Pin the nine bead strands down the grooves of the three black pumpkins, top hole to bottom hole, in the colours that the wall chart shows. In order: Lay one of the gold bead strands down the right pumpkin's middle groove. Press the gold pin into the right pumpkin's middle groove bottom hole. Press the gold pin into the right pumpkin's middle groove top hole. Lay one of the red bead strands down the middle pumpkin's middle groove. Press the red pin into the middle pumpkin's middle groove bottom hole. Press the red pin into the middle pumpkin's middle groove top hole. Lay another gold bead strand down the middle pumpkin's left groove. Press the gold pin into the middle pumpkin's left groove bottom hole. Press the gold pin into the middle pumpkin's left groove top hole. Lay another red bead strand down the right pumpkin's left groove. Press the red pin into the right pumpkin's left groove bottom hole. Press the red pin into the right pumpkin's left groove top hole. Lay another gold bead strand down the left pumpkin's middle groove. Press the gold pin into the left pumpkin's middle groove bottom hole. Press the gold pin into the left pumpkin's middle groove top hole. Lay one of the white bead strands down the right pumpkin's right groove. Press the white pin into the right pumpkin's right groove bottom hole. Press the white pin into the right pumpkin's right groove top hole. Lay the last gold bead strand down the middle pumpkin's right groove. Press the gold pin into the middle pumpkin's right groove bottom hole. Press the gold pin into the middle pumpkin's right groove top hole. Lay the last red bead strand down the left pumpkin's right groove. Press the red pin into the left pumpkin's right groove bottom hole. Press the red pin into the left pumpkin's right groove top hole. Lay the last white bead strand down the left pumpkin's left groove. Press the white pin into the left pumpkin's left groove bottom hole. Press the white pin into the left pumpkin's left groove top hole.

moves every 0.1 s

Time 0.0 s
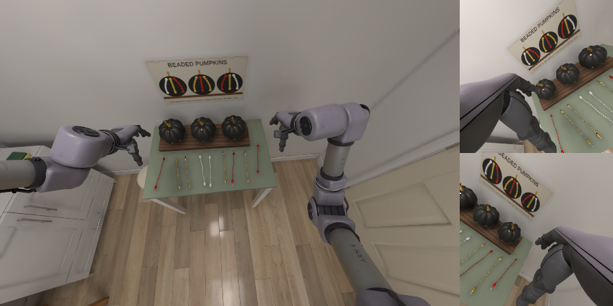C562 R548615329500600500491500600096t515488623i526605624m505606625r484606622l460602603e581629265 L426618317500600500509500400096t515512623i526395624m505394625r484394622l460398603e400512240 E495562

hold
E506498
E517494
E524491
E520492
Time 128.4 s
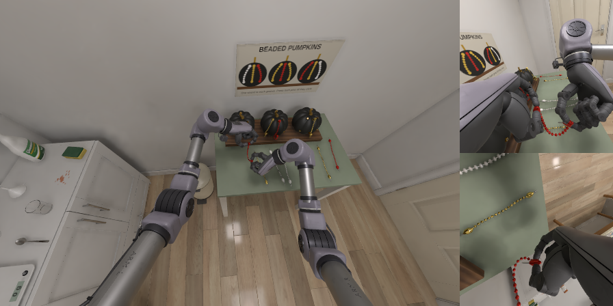C560 R523663332423538552490573432001t515534608i522556609m505545563r488543556l472541551e569645248 L521649345537590477415523452001t515465608i522443609m505455563r488457555l472460551e460621272 E500560

hold
hold
hold
B504500497
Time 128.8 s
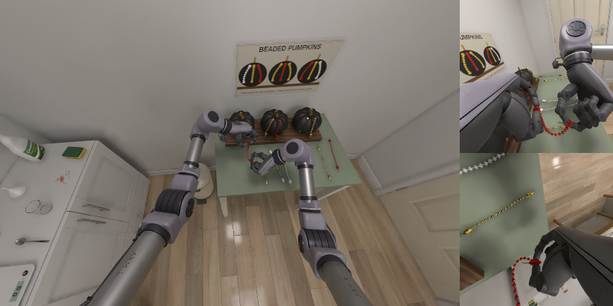C560 R523663332424538552490573432001t515534608i522556609m505545563r488543556l472541551e568645248 L521649345537590477415523452001t515465608i522443609m505455563r488457555l472460551e460621272 E500560

B513499487
B525497474
B538494461
B549492450
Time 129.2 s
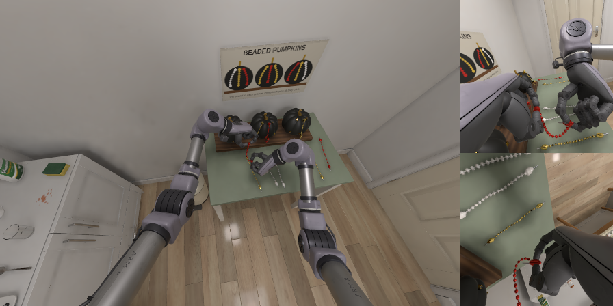C560 R523654334426538555487573433001t515534608i522556609m505545563r488543556l472541551e564637247 L522641348536590475413523456001t515465608i522443609m505455563r488457555l472460551e455613274 E500560

B555490444
B560489439
B561489437
B559490439
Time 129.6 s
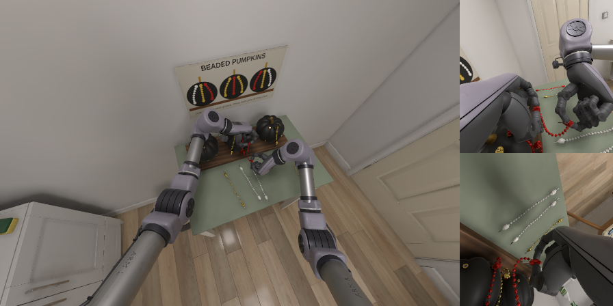C560 R527659334425538555488573432001t515534608i522556609m505545563r488543556l472541551e569642247 L526646347536590475413522455001t515465608i522443609m505455563r488457555l472460551e460618272 E500560

B554491444
B544493454
B534495465
B522497477
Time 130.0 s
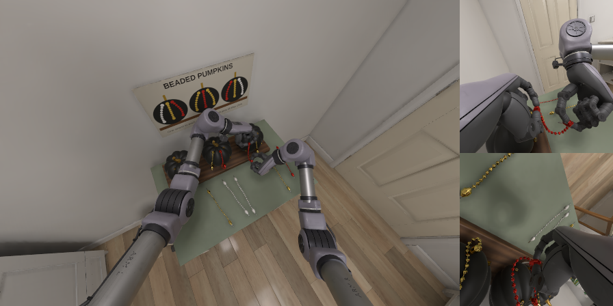C560 R529659334424538553489573432001t515534608i522556609m505545563r488543556l472541551e573641249 L528645347537590476414522454001t515465608i522443609m505455563r488457555l472460551e464617274 E500560

B509498490
R499501498500500499500
hold
hold
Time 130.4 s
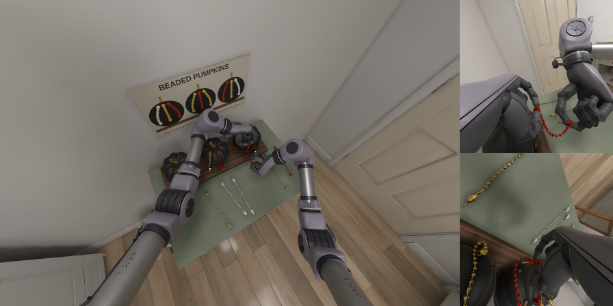C560 R519659329424539552490573432001t515534608i522556609m505545563r488543556l472541551e564642245 L517646342537590476415522453001t515465608i522443609m505455563r488457555l472460551e455618270 E500560

hold
hold
hold
hold
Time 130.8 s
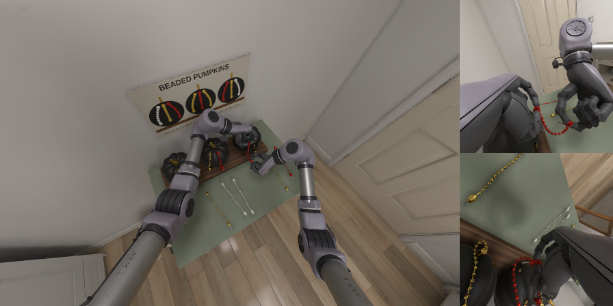C560 R519659329424539552490573432001t515534608i522556609m505545563r488543556l472541551e564642245 L517646342537590476415523453001t515465608i522443609m505455563r488457555l472460551e455618270 E500560

hold
hold
hold
hold
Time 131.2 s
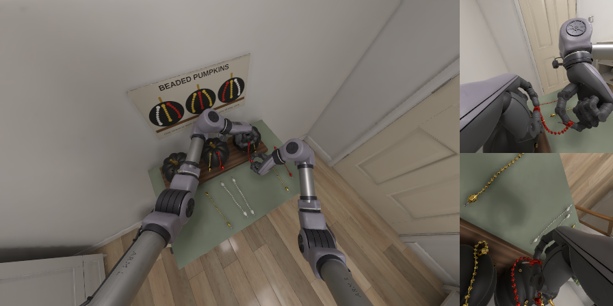C560 R519659329424539552490573432001t515534608i522556609m505545563r488543556l472541551e564642245 L517646342537590476415523453001t515465608i522443609m505455563r488457555l472460551e455618270 E500560

hold
hold
hold
hold
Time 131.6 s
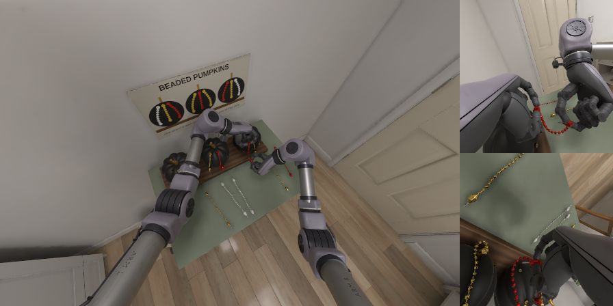C560 R519659329424539552490573432001t515534608i522556609m505545563r488543556l472541551e564642245 L517646342537590476415523453001t515465608i522443609m505455563r488457555l472460551e455618270 E500560

R499502502501501503500 L500500502500498499500
R498504504501502506500 L499501503500496498500
R496508506502503509500 L498502505499493496500
R494510508503505513500 L498502507498491494500
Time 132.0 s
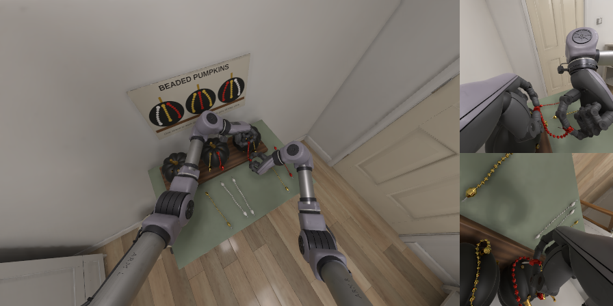C560 R518661331423531555482573434001t515534608i522556609m505545563r488543556l472541551e564642244 L517646344541589478419525448001t515465608i522443609m505455563r488457555l472460551e455619269 E500560

R493511509503506515500t501507497i499493497 L497503508499490493500
R494510509504507515500t501509496i499492496 L497503508499489493500
R494510509504507516500t502510496i499491495 L497503508499489493500
R494511508504507516500t502512495i499489494 L498502508499489493500
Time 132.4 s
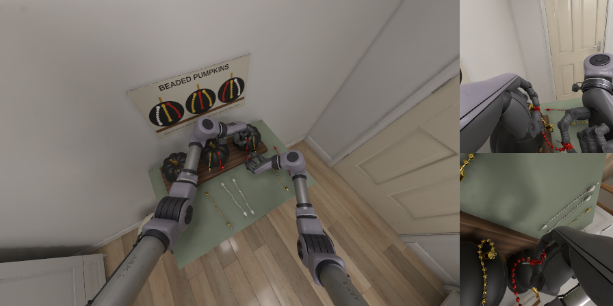C560 R514665336424508564457568441000t514535608i522556609m505545563r488543556l472541551e563644241 L516647348554582485433532434001t515465608i522443609m505455563r488457555l472460551e453624266 E500560

R493510509504507515500t503513494i499488493 L498503509499489494500
R493510509504508515500t503515493i499487492 L497504509499488494500
R493509509503508515500 L497504508499489493500
R493509507503507514500 L498504507499490493500
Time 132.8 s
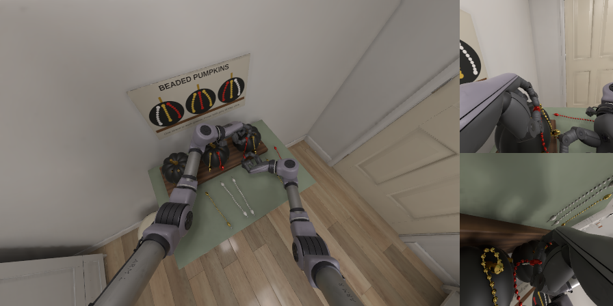C560 R512668340432488572437559450000t513535608i522555609m505545563r488543556l472541551e559645239 L516648352564576493448537423001t515465608i522443609m505455563r488457555l472460551e453628262 E500560

R495506507503506511500 L499504507499492495500
R497504505502504507500 L499503505499494497500
R499502503501502503500t504512494i499489494
Rt504511495i499490495
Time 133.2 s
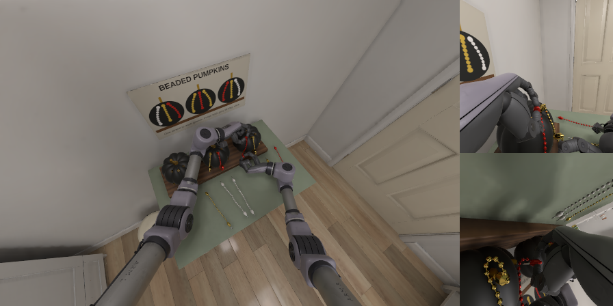C560 R511669342437480575429554455000t513535608i522555609m505545563r488543556l472541551e556645240 L515649354568574497455538419001t515465608i522443609m505455563r488457555l472460551e453629261 E500560

R499500500500501500500t503507497i499494497r500501500
hold
hold
hold
hold
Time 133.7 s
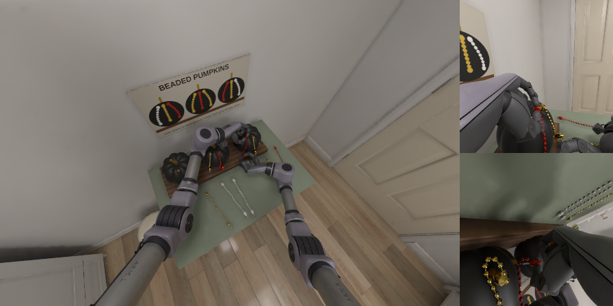C560 R511669342437480575429554455000t514535608i522556609m505545563r488544556l472541551e556646239 L515649354567574497455538419001t515465608i522443609m505455563r488457555l472460551e453629260 E500560

R500500499
L500500499
R500500499
hold
hold
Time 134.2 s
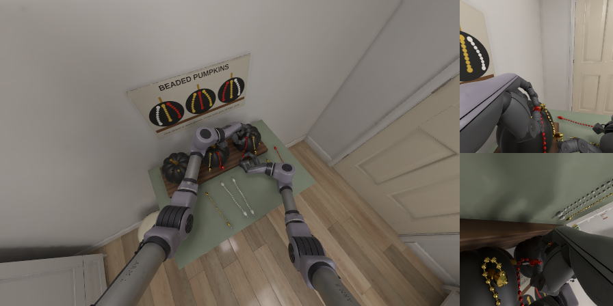C560 R511669342437480575429554455000t514535608i522556609m505545563r488544556l472541551e556646239 L515649354567574497455538419001t515465608i522443609m505455563r488457555l472460551e453630260 E500560

hold
R500501504498498501500 L500502502
R499502507497497501500 L500504503500499499500
R499501507498498501500 L501504504
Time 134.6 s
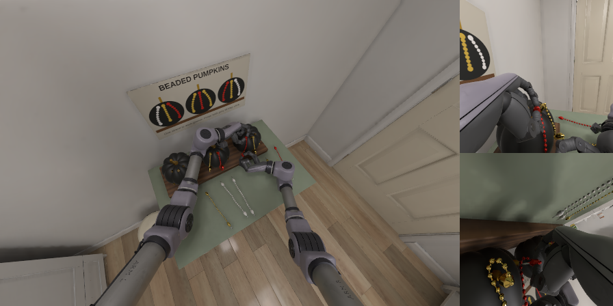C560 R510670343436481574429552452000t514535608i522556609m505545563r488544556l472541551e556644242 L515650355568573497456538419001t515465608i522443609m505455563r488457555l472460551e453629261 E500560

R499501504 L501504502
R499501502 L500503501
R500501502 L500502501
R500501502 L500502501
